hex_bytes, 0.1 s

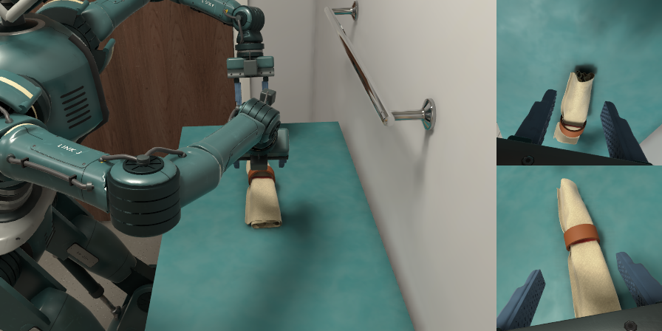R 6 561 953, 1 76 65, 100 0 -1, 80. L -5 556 1203, 2 93 -37, 100 -2 1, 50. Base. Camera 679, -1 51 86, 100 3 0

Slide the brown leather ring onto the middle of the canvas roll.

7677C36F980080080045F8497C17778008008008AD800800800
